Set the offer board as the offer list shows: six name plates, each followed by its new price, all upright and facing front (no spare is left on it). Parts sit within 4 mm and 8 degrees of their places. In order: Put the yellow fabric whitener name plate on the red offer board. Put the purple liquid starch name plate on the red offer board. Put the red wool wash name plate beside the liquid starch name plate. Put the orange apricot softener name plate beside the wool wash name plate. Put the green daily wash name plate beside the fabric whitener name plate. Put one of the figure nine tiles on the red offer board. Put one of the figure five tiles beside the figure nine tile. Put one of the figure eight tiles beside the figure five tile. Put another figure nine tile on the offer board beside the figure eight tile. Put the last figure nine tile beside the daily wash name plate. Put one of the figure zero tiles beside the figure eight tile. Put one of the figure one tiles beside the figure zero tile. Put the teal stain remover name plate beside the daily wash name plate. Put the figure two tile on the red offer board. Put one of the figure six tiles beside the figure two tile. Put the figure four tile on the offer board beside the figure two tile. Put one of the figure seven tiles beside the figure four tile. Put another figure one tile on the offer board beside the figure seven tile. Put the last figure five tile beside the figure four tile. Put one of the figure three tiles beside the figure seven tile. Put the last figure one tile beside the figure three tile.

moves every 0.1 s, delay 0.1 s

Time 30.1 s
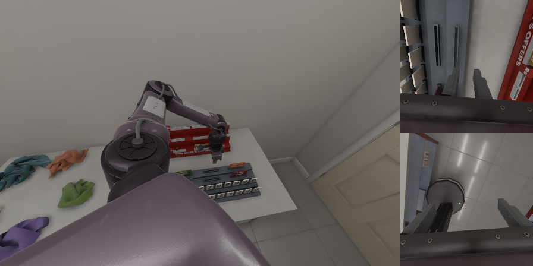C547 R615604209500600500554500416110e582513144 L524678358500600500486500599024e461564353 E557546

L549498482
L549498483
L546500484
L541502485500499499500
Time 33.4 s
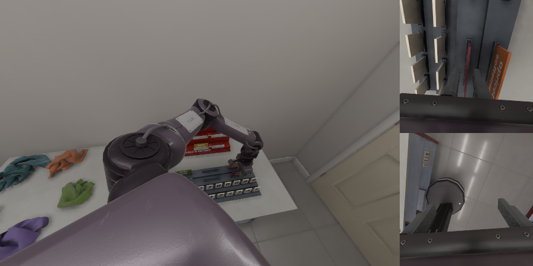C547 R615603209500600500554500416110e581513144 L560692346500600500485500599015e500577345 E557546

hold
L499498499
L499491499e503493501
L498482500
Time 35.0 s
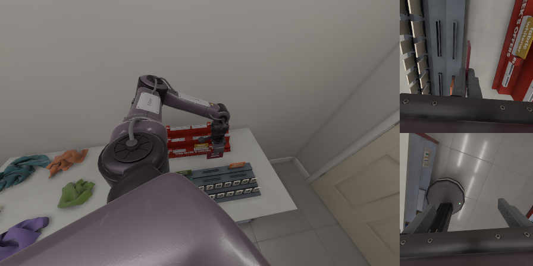C547 R615604209500600500554500416110e582513144 L520665363501600500486500599003e455559352 E557546

L450495520
L451495519
L451496519500501501500
L451496520
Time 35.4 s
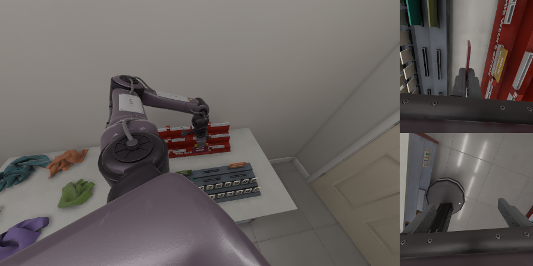C547 R615603209500600500554500416110e582513144 L500664371501600500486500599003e439557346 E557546

L450495520e476498485
L450495519e478499484
L450495519e482500487
Re501500502 L451495519e486499489
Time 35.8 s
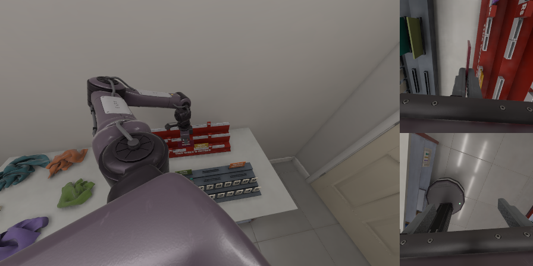C547 R615603209500600500554500416110e582513144 L478661381500600499487501599003e427555339 E557546

L451495519e490498492
L451495519e493498494
L451495519e496499495
L452496518
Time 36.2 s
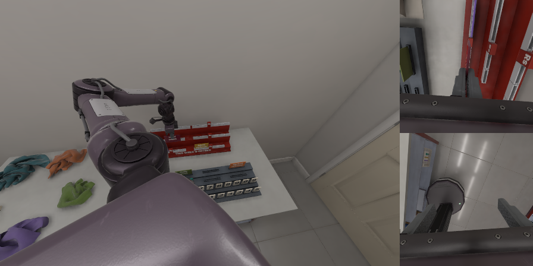C547 R615603209500600500554500416110e582513145 L457660390500600499487501599003e422554335 E557546

L456497517501501500500
L462499514
L473503510
L482507506
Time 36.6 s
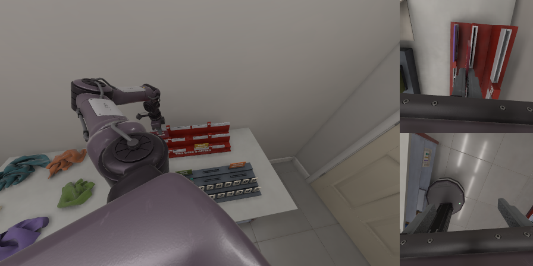C547 R615603209500600500554500416110e583513144 L435659399501600500488500599003e422554335 E557546

L491508503
L497506500
L499503499
L499500498
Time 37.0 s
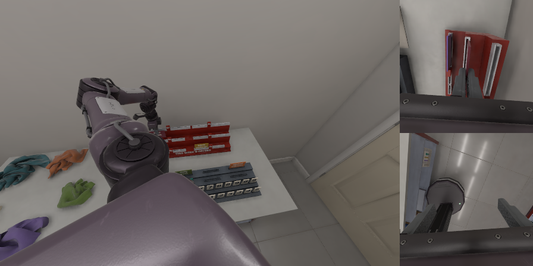C547 R615603209500600500554500416110e583513144 L430662402500600500488500599003e425554337 E557546

hold
hold
hold
hold
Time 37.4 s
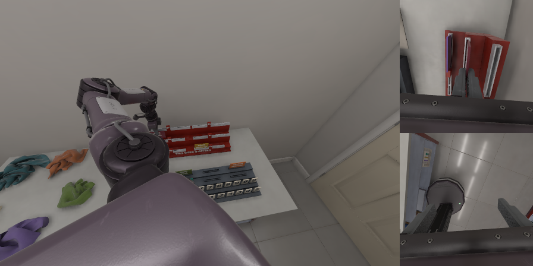C547 R615603209500600500554500416110e583513144 L430663402500600500488500599003e425554337 E557546

L501499498
hold
hold
hold
L502503498
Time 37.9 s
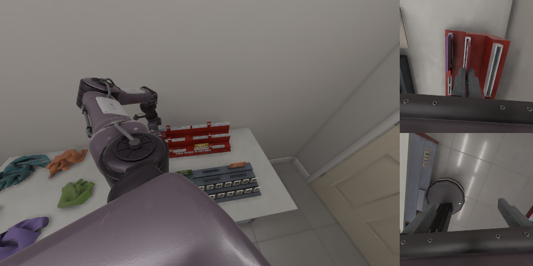C547 R615603209500600500554500416110e582513144 L430663401500600500488500599003e425554337 E557546

L503508498
L502511499
L501512499
L500511498
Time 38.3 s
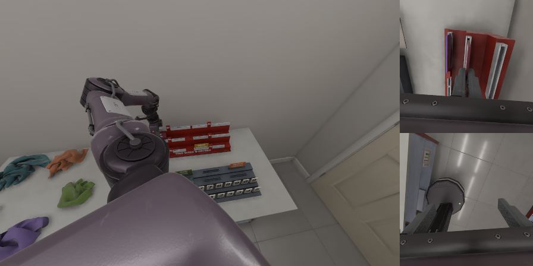C547 R615603209500600500554500416110e583513144 L431667402500600500487500599003e426555338 E557546

L499509498
L499509499
L500509499
L500508499
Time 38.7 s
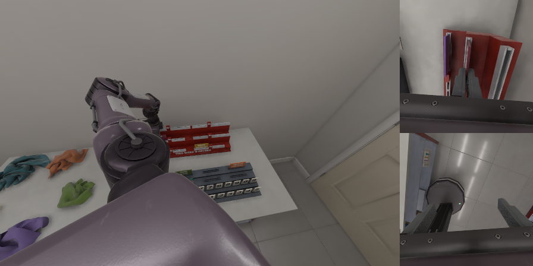C547 R615603209500600500554500416110e582513144 L431671401500600500487500599003e429556340 E557546

L501506498
hold
hold
L500500499500500500521
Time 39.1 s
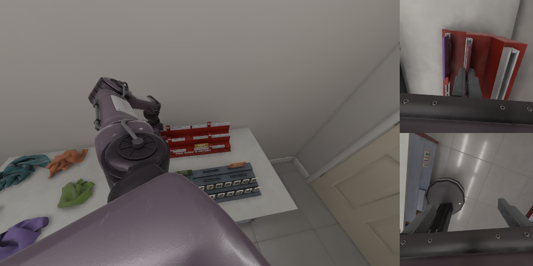C547 R615603209500600500554500416110e582513144 L431674401500600500487500599003e431557341 E557546

hold
hold
hold
hold
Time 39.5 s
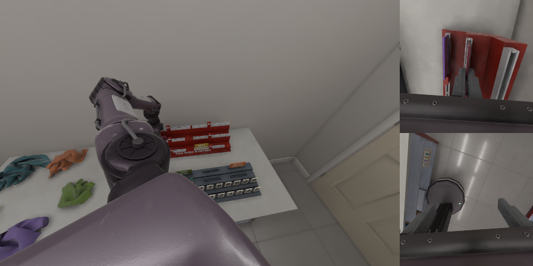C547 R615603209500600500554500416110e583513145 L431675402500600500487500599009e431557342 E557546

hold
L499497498
L499489498
L501481498
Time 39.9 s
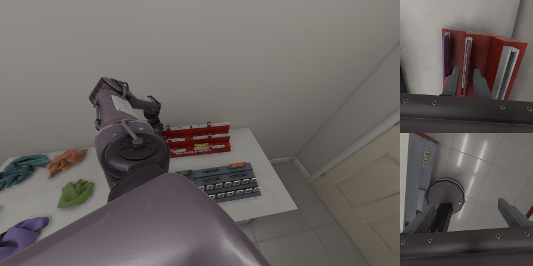C547 R615603209500600500554500416110e582513144 L431674401500600500487500599024e431557341 E557546

L508475496
L516473493
L531482488
L544494484
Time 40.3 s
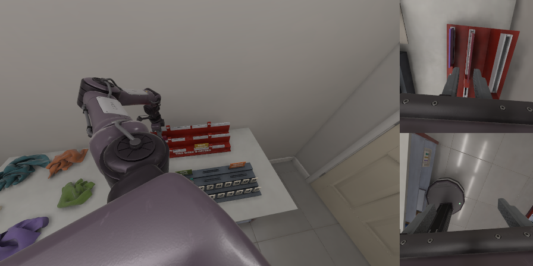C547 R615603209500600500554500416110e583513144 L435665400500600500487500599024e425554337 E557546

L550500482
L551502482
L551504482
L550504482500499499500
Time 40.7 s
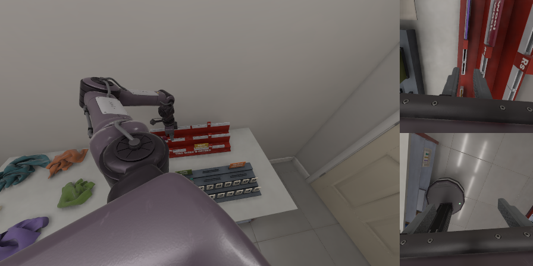C547 R615603209500600500554500416110e582513145 L458664392500600500487500599024e425554338 E557546

L549504482
L549504482
L549505482
L550505482
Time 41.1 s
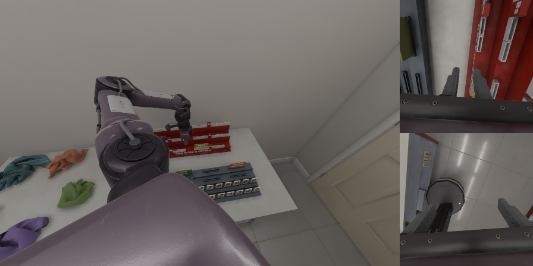C547 R615603209500600500554500416110e582513144 L478666386500600500486500599024e432556342 E557546

L550504482
L549504482500499500500
L548504482e536505514
L549504482e540503513
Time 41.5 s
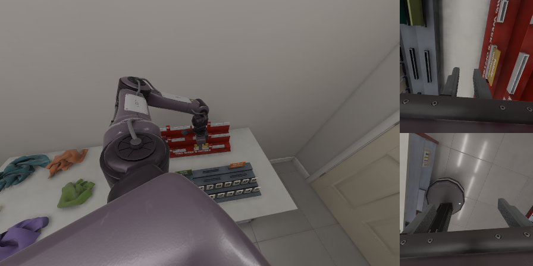C547 R615603209500600500554500416110e582513144 L502669377500600500486500599024e444559349 E557546

L550504483e541506510
L549504482e544508508
L549504482
L549504483
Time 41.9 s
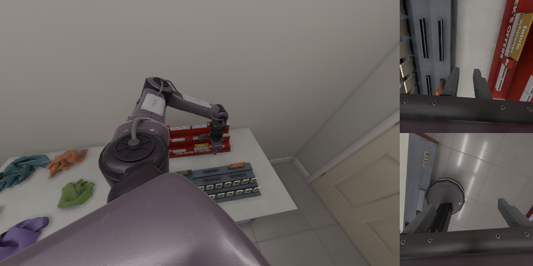C547 R615603209500600500554500416110e582513144 L522672370500600500486500599024e462561353 E557546

L549504482
L548504482
L544504484
L536504486500499500500
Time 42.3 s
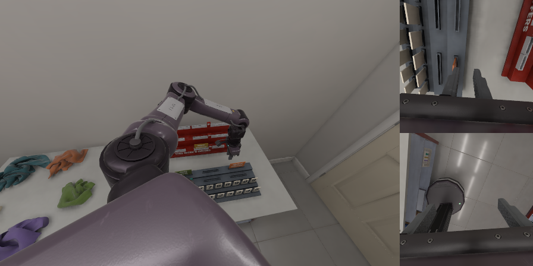C547 R615603209500600500554500416110e582513144 L547674362500600500486500599024e481565353 E557546

L527505490
L519506493
L509506496
L503506498
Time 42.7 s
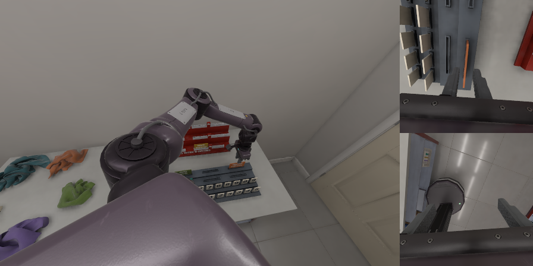C547 R615603209500600500554500416110e581513144 L557676358499600500485500599024e493569349 E557546

hold
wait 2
L499499500
hold
L498500500
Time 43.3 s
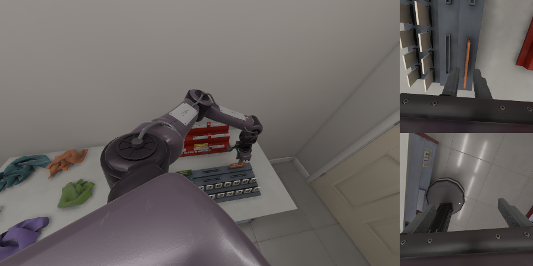C547 R615603209500600500554500416110e581513144 L558678358500600500485500599024e495570349 E557546

hold
L498499500
L498499500
hold
L499501499
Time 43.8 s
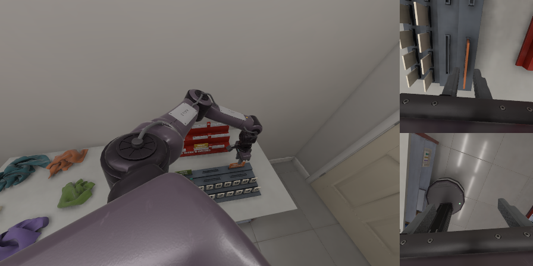C547 R615603209500600500554500416110e581513144 L558678358500600500485500599024e495570349 E557546

L500512499
L501523499e514511492
L500523499
L500516499
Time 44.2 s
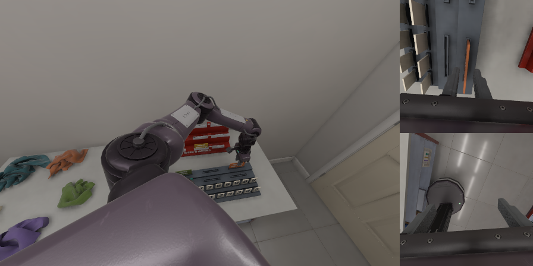C547 R615603209500600500554500416110e582513144 L558684358500600500485500599024e497573347 E557546

L499508500
hold
hold
hold
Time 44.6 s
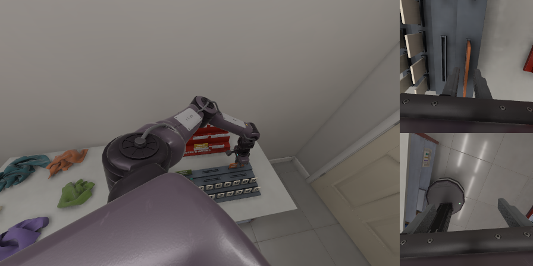C547 R615603209500600500554500416110e581513144 L558689358500600500485500599024e499575346 E557546

L499499499500500500476
hold
hold
L499499500
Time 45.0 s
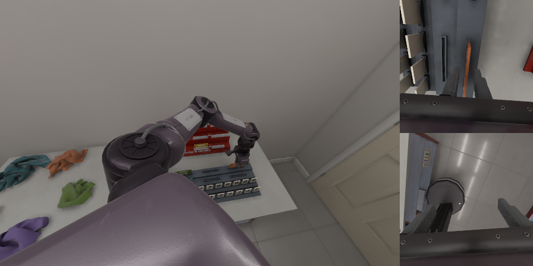C547 R615603209500600500554500416110e581513144 L558689358500600500485500599024e499575346 E557546

hold
hold
L499498499
L499491499
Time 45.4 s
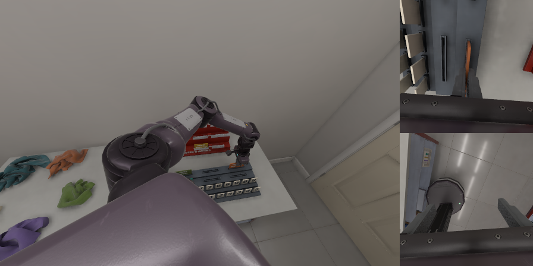C547 R615603209500600500554500416110e581513144 L558689358500600500485500599003e499575346 E557546

L497482500
L490475503
L481472506
L468476512
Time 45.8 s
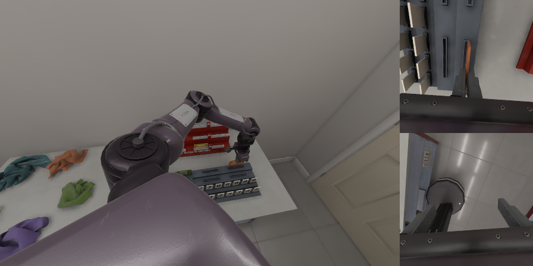C547 R614603209500600500554500416110e581513144 L556680359500600500485500599003e495571348 E557546

L457482518
L452485519e460485508
L452486519500501500500
L452486519
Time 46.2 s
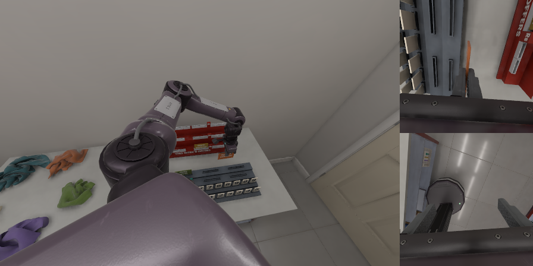C547 R615603209500600500554500416110e582513144 L538672367500600500485500599003e478564353 E557546

L453486518
L453485518
L452486518
L452486519
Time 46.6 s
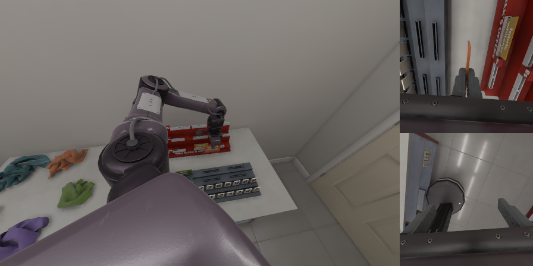C547 R615603209500600500554500416110e582513144 L517666376500600500486500599003e459560353 E557546

L453485519
L453485519500501500500
L453486518
L452486518
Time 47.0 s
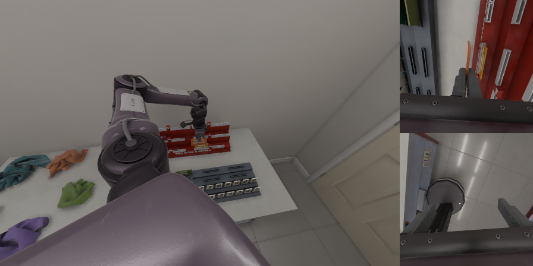C547 R615603209500600500554500416110e582513144 L496660385500600500487500599003e443557348 E557546

L453485519
L453485518
L453485518
L453485518
